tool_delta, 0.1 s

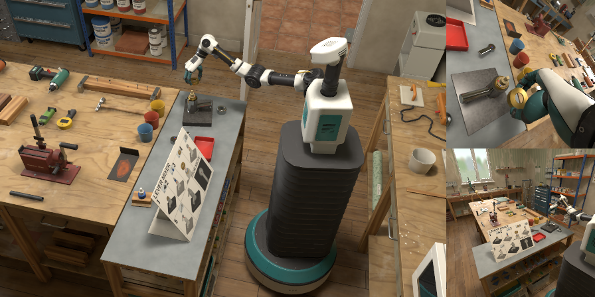R -121 1416 1886, 1 100 -1, -79 0 -61, 42, tips 16 18 124, 24 75 125, 6 75 125, -10 43 56, -22 42 51. Base. Camera 1607, 2 72 70, 100 -2 0

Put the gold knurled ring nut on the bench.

R494484520499499528485t502522495i499489498m500490498r500500500l501499501 B500500500
